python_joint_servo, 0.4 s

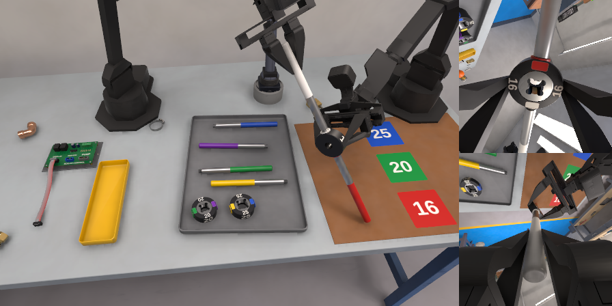R joints 63 13 62 -10 67 46, 339 -6 328, 43 47 -77, -38 87 32, 15. L joints 55 13 125 22 -51 -47, 406 78 191, 79 -62 2, 51 68 53, 59. Camera 839 -132 647, -67 -1 -75, 2 100 -2
right.servo_j([1.093, 0.229, 1.075, -0.181, 1.173, 0.800])
right.gripper.move(0.015)
left.servo_j([0.963, 0.218, 2.183, 0.390, -0.893, -0.821])
left.gripper.move(0.059)

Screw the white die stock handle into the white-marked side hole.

right.servo_j([1.093, 0.229, 1.075, -0.184, 1.185, 1.668])
right.gripper.move(0.005)
left.servo_j([0.963, 0.218, 2.183, 0.390, -0.893, -0.823])
left.gripper.move(0.049)
